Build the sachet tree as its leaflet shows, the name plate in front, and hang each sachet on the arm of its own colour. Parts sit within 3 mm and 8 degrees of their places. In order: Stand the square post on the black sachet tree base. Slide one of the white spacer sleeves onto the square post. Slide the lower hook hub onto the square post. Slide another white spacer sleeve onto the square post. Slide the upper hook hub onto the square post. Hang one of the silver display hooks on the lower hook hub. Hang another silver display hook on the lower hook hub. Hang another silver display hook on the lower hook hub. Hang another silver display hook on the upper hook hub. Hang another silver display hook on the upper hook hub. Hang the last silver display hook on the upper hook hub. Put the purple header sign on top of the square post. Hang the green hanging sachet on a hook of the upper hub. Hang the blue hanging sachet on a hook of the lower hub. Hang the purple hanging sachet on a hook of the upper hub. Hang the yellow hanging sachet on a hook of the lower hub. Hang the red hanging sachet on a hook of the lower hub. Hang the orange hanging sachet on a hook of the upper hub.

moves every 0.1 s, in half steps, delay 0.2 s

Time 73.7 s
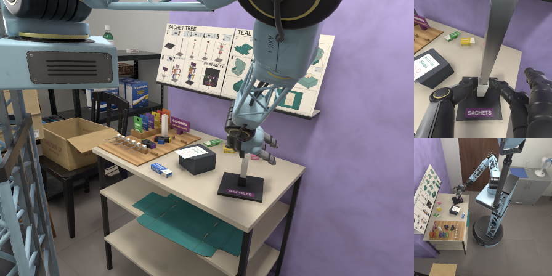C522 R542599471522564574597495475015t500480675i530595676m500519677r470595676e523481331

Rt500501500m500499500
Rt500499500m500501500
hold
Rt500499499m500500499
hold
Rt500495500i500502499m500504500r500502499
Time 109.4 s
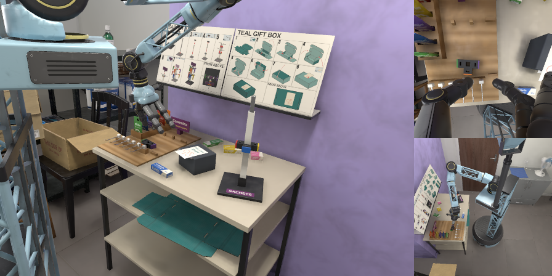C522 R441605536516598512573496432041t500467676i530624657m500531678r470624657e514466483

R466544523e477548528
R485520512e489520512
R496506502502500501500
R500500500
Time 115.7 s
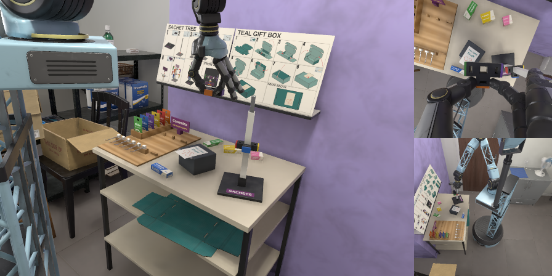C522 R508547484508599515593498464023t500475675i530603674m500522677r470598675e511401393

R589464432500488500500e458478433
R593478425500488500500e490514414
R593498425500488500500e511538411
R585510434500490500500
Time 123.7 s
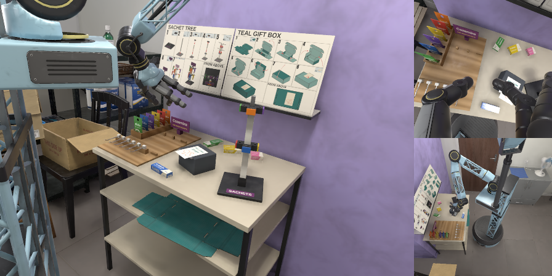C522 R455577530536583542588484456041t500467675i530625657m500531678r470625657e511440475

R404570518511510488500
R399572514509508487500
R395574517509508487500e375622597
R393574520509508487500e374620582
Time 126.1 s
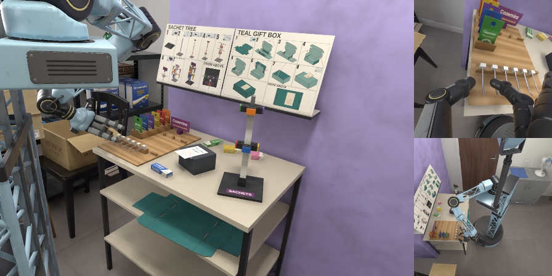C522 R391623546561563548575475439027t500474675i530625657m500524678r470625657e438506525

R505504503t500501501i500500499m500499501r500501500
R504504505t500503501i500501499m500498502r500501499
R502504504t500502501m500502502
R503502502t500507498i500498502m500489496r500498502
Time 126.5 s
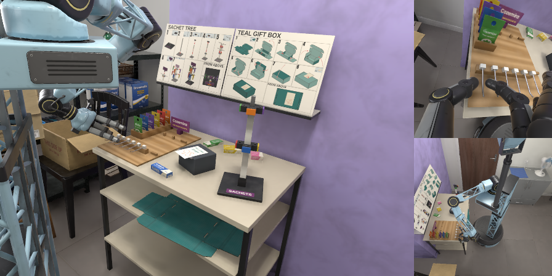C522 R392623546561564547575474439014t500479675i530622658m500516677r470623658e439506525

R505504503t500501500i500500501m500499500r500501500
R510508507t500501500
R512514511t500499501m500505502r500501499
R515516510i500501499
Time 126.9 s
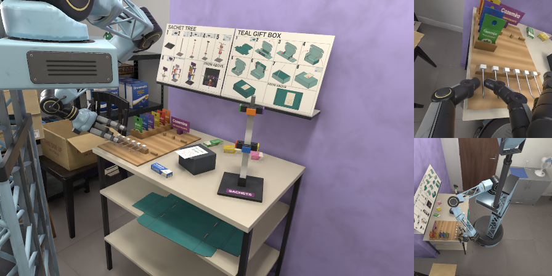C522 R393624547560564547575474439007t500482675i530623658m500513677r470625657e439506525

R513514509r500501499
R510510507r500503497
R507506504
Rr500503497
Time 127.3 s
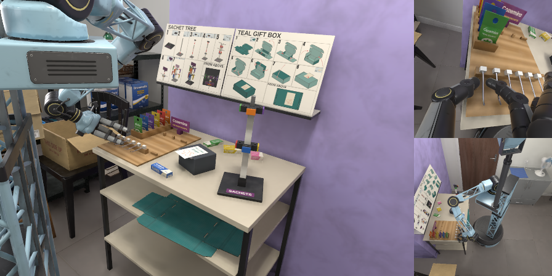C522 R395627549561564547575474439012t500481676i530624657m500516678r470622659e441507525

Rr500503497
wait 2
Rt500503500m500497500r500502498
Rt500505500m500495500
hold
Rt500505500m500495500r500503497
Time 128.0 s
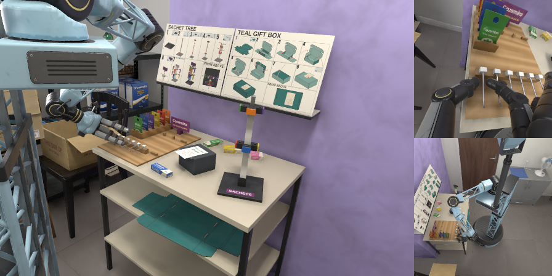C522 R396628550560564547575474439011t500482676i530625657m500516678r470622659e441507524

Rt500505500m500495500
Rt500505500m500495500
Rt500502499i500499501m500496498r500503497
Rt500504498i500494505m500492496r500499500
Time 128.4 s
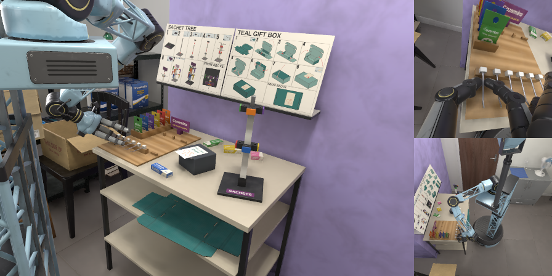C522 R396628550560564547575474439001t500487676i530625657m500511679r470621660e441507524

Ri500493506r500496503
R500498500t500506498i500492506m500491497r500495504
R500494500i500492506m500491497r500497502
R500488500i500492506r500499501
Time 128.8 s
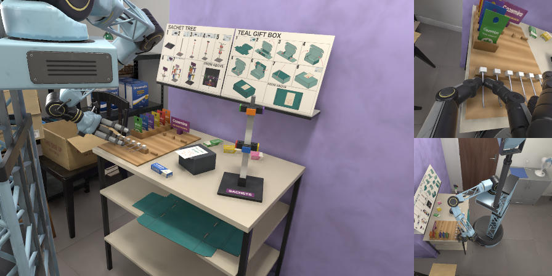C522 R396628550560564547575474439000t500487676i530620660m500510678r470616664e441507524

R500480500i500492505
R500470500i500492505r500501499
R508462496500504500500i500492505
R524458485500508500500i500493504
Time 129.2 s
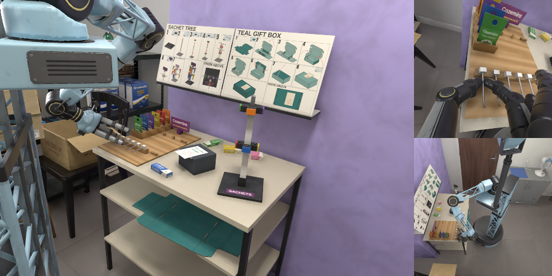C522 R396626550560564547575474439000t500487676i530611667m500510679r470611668e441506525

R547456473499514502500i500494504
R568452463500520500500e540438498
R585448456498524499500e547428495
R593446447498528499500
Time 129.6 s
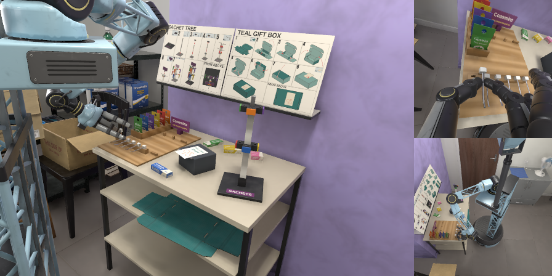C522 R400618547562565544572475435000t500488676i530602672m500510679r470607671e447500524

R604448442497532501500
R609448441498532499500
R609452438498532499500
R609456438498532499500e600468454
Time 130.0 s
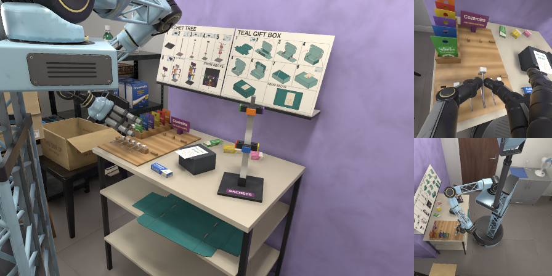C522 R419607537568565532560475424000t500488676i530601674m500510679r470607671e460488521

R611462437498534499500
R614466437498534499500
R611468437498532499500
R611470437497532501500
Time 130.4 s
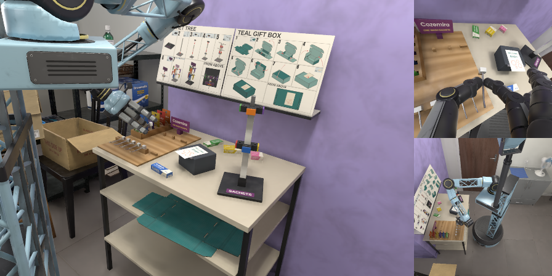C522 R441599524573566517542475413000t500488676i530600674m500510679r470607671e480481512

R614474434497532501500e595466422
R614476434497532501500e593466415
R614478434498532499500e589468410
R614482434498532499500
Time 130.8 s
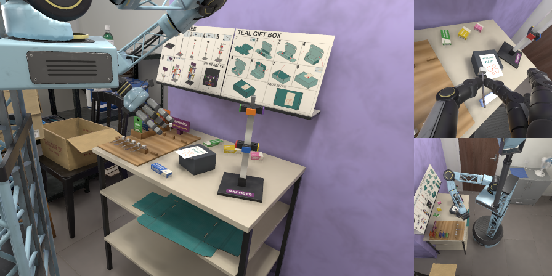C522 R463593511575567500523474406000t500488676i530600674m500510679r470607671e500473499

R612484433498530499500
R611484430499530502500
R610484432499528502500e567456393
R611484430499528502500e559460390
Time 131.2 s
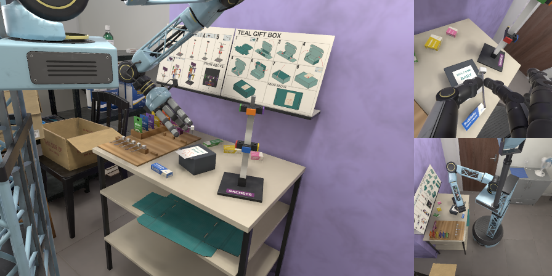C522 R486589497573567483503473404000t500488676i530600674m500510679r470607671e517466480

R609484431500524500500e549460393
R599482434500522500500e538458400
R578480444500516500500e524462420
R550486464500512500500e513474448
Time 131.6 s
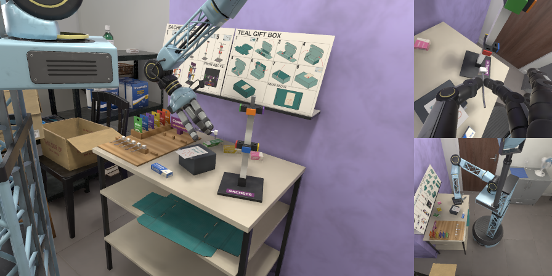C522 R508586483567567470485473405000t500488676i530600674m500510679r470607671e529457458

R524492482e507486476
R508496496e503496492
R504498498
R501500498
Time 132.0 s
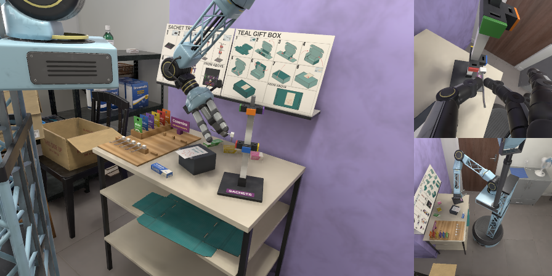C522 R520583475564568464476473407000t500488676i530600674m500510679r470607671e532451446

hold
hold
R503500502
R510500507499502497500
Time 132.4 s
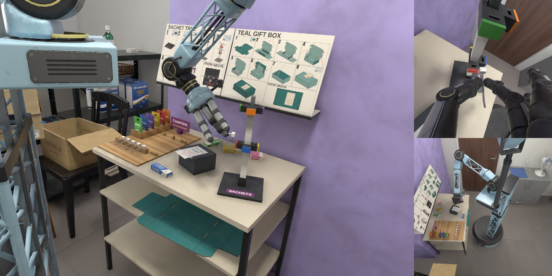C522 R520583474565567464476473407000t500488676i530600674m500510679r470607671e533451446

R521500512501502496500
R529502514500502493500
R528504512502502494500
R521508509501502496500
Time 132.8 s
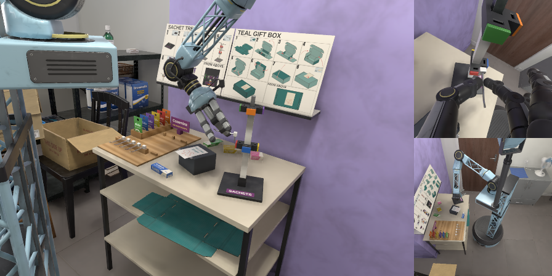C522 R523583476566566464475474407000t500488676i530600674m500510679r470607671e532451446

R513512506
R505514503501500498500
R502510501
R500506500
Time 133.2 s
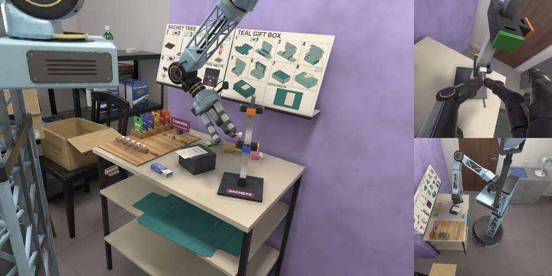C522 R527585478567564463473474407000t500488676i530600674m500510679r470607671e532452448

hold
hold
hold
R500502500
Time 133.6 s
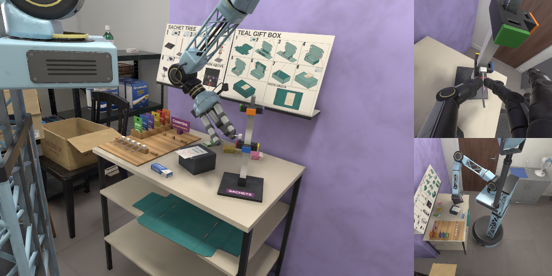C522 R527586478567564463473475407000t500488676i530600674m500510679r470607671e532454448

R500506500
R500512500
R501514498
R501514498
R500510500
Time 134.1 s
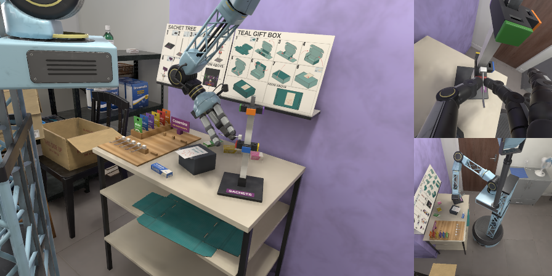C522 R527587478567564463473475407000t500488676i530600674m500510679r470607671e533455449

hold
hold
hold
Rt500503499m500495498r500502499
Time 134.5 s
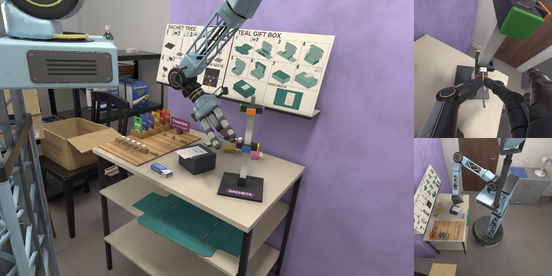C522 R527589478567564463473475407000t500488676i530600674m500510679r470607671e533457449

Rt500501500m500499500r500501500
Rt500499500m500501500
hold
Rt500499500m500501500
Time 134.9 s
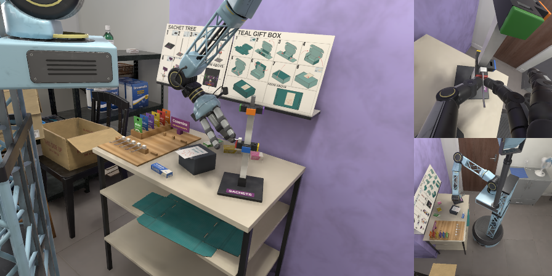C522 R527589478567564463473475407001t500487676i530600674m500511679r470607671e533457449

Rt500498500
Rt500494499i500502499m500505499r500502499
R499498502i500512492m500506499r500509494
R493492503i500516490m500504499r500507495
R487486506t500498500i500516489r500512491
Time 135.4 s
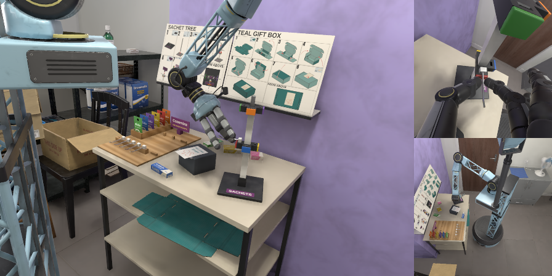C522 R527589478567564463473475407005t500485676i530601674m500513679r470606671e533457449

R479480510i500513490r500512490e496494507
R473476516i500509493r500508493e492494512
R458474523498498499500i500506495r500505495e489494524
R443478532500494500500r500505496
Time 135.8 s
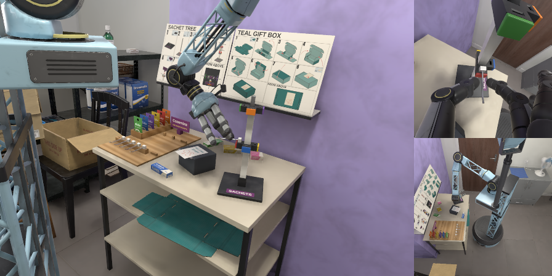C522 R525587479567565463473475407013t500481676i530618662m500517678r470619662e532455450

R423488540500486500500i500501499
R408500547500480500500
R396512551498474499500r500505496
R392520553498472499500e453544596
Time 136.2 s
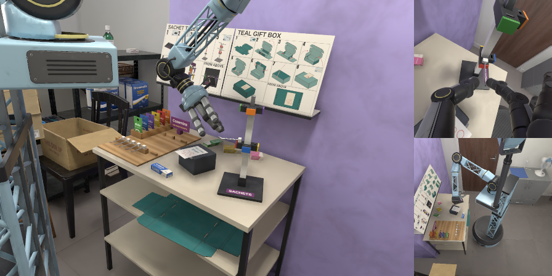C522 R514583485569565467477475406013t500480676i530624658m500517678r470621661e529455457

R390526554500470500500r500502498e445552598
R391528552500468500500e438552596
R390530554500466500500e427546598
R389532551500466500500e425552592
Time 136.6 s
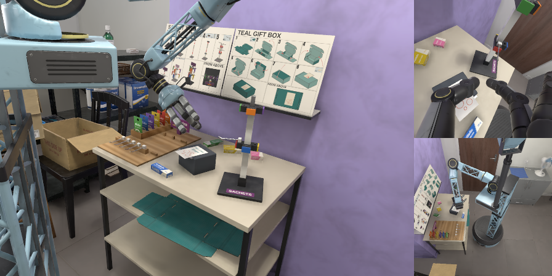C522 R493586496574564480495475403013t500480676i530624657m500517678r470625657e519463476

R389532551502464501500
R391534548502464501500
R392534551500464500500
R392534551500464500500
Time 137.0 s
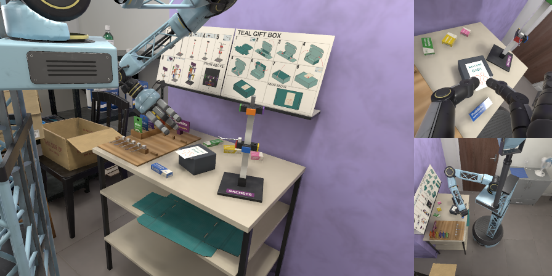C522 R470592507577564498518475405013t500480676i530624657m500517678r470625657e504473495

R391534548502466501500
R392536546502466501500e407544556
R392538546502466501500e406544551
R391538548500466500500
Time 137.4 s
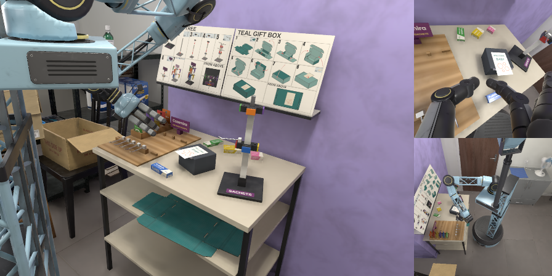C522 R448599517575564516541474412013t500480676i530624657m500517678r470625657e485481510

R390540547501468503500
R391542545501470503500
R395546543502474501500
R396548544502476501500
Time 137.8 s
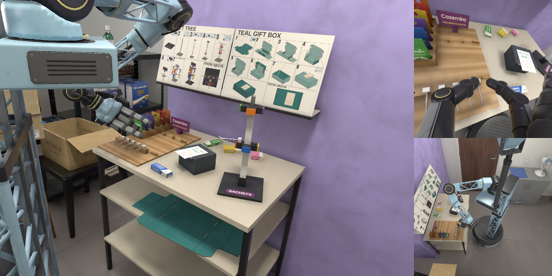C522 R426607527570563533559474424013t500480676i530624657m500517678r470625657e465489520

R403548541501478503500
R416542536501482503500
R444530523501488503500
R467518514502492501500
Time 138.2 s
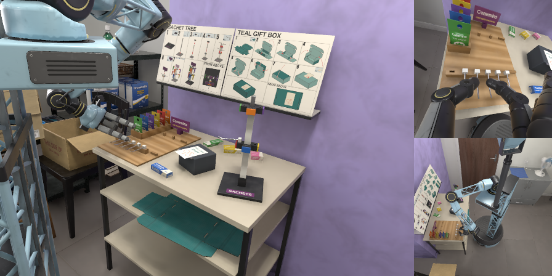C522 R405617536564563544571474434013t500480676i530624657m500517678r470625657e446496525

R488506507
R497502501
R501500498499500502500
R501500498
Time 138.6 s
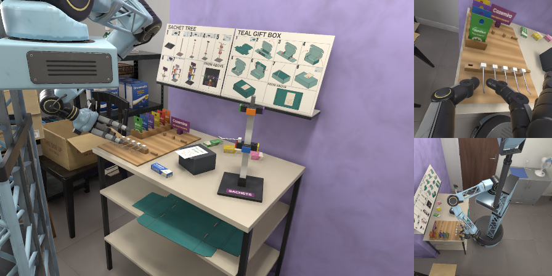C522 R397621540561563548575475439013t500480676i530624657m500517678r470625657e438500526

hold
R502500501
R505504503
R510508507
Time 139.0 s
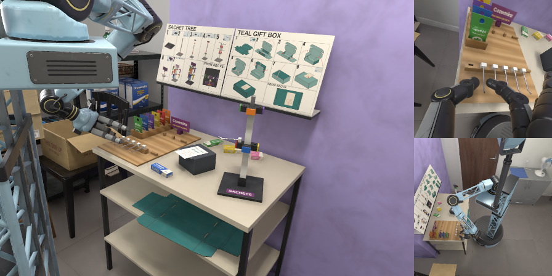C522 R397621540560564548575475439013t500480676i530624657m500517678r470625657e439500526

R518516509
R521520512
R520520513
R517516514
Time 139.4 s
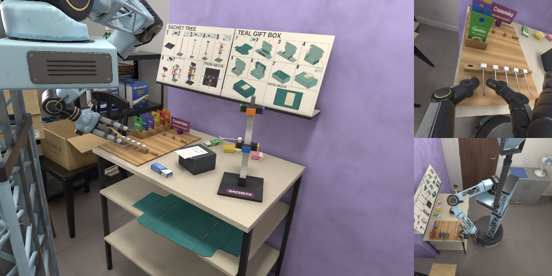C522 R399623541560564548575475439013t500480676i530624657m500517678r470625657e440500526

R514514512
R512510508
R507506504
R503502502
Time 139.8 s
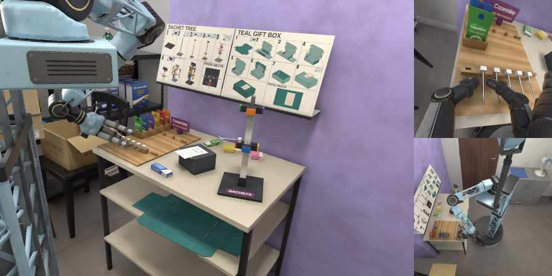C522 R402627544560564548575475439013t500480676i530624657m500517678r470625657e442502525

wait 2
Rt500502500m500499500
Rt500505500m500495500
hold
Rt500505500m500495500
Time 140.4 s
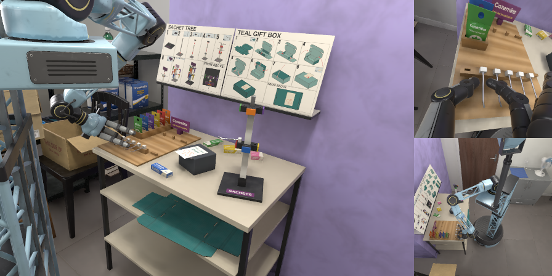C522 R403628544560564548575475439013t500481676i530624657m500517678r470625657e442502525

Rt500505500m500495500
Rt500505500m500495500
Rt500501500m500499500
Rt500503498i500498502m500495497r500497502
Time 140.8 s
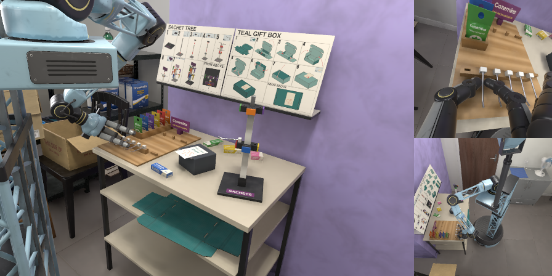C522 R403628545560564548575475439002t500486676i530624657m500512678r470625657e442502525

R502498501t500504498i500493506m500492496r500493506
R502492501r500493506e508500498
R500484500t500505498i500492506m500492497r500492506
R499474497i500492506r500492506
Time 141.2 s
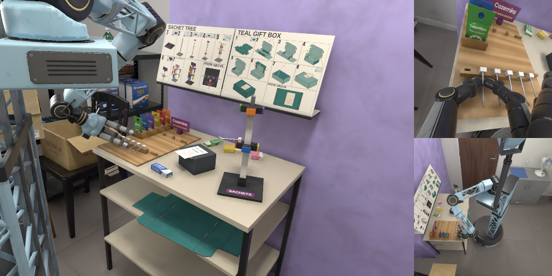C522 R403628545560564548575475439000t500487676i530623659m500510678r470622659e442502525

R503466499i500492506r500492506
R518460498498496499500i500492505r500492505
R541458496498490499500i500493505r500492505
R565450493499484502500i500495503r500493504
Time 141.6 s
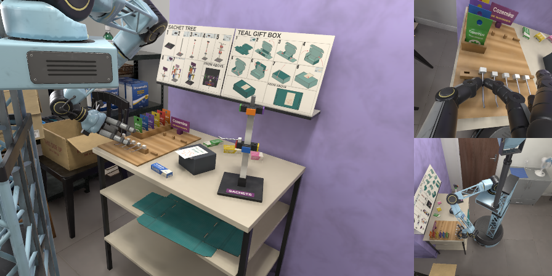C522 R403623545560564548575475439000t500487676i530613667m500510678r470613666e444499525

R580442491499480502500i500495503r500493504
R595432491500476500500i500498501
R603430489500474500500i500498501r500496502
R610428487500472500500i500498501
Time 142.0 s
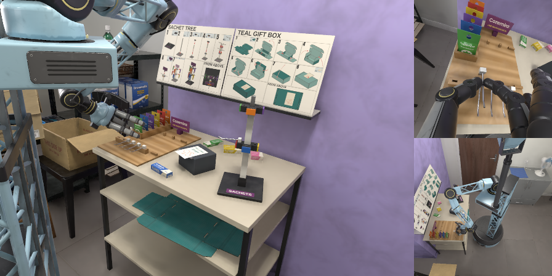C522 R414613544555565553581475447000t500487676i530605671m500510678r470604672e456486523

R612430483500472500500
R613430482500472500500
R610432482498472499500i500498501
R613432482498472499500
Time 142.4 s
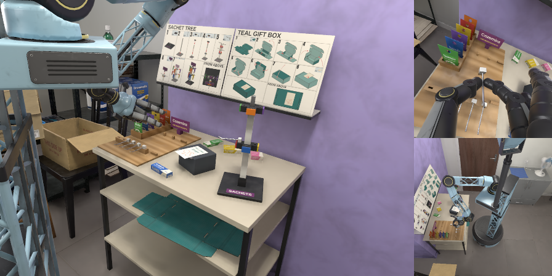C522 R435599542544565563590475463000t500487676i530603673m500510678r470600674e474463513

R614434480500470500500
R615436478499470502500
R615438476499470502500
R609442477499472502500
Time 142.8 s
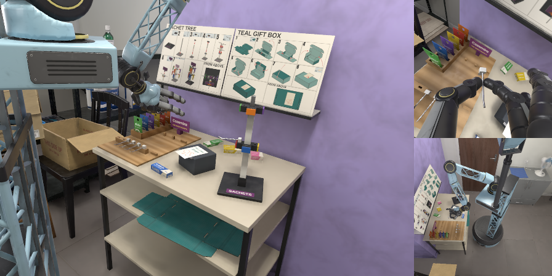C522 R457586538531565569595474482000t500487676i530601673m500510678r470600674e492439494

R605446476502472501500
R598452479502474501500
R594456478500476500500
R588460479499476502500
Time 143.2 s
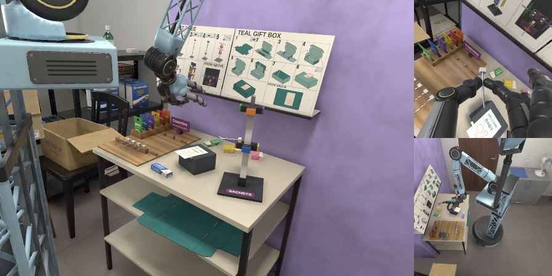C522 R479574534517566574597474501000t500487676i530601674m500510678r470600674e504420468

R581464479499478502500e532468387
R577468479502480501500e533482392
R570470482502480501500
R564474483502482501500
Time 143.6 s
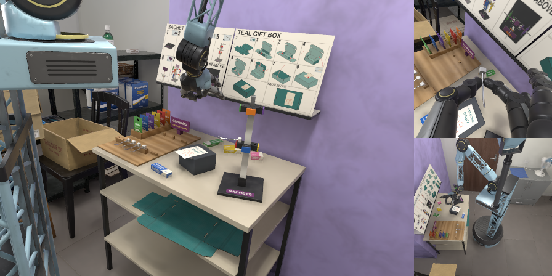C522 R496566529505566575595474517000t500487676i530601674m500510678r470600674e511411444

R556478484502486501500
R547482488502488501500
R541484489500488500500
R542484487500488500500e534532405
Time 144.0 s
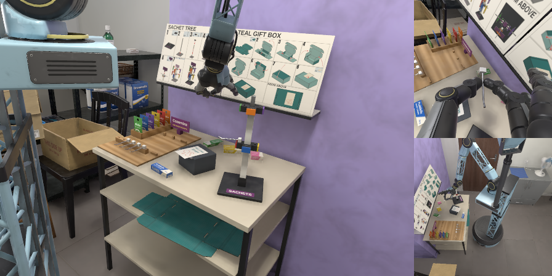C522 R509561525496566575592474528000t500487676i530601674m500510678r470600674e517410424

R543484486502488501500e535540401
R542486487502490501500e526534421
R537488488500490500500e508512460
R530490491500490500500e492488502
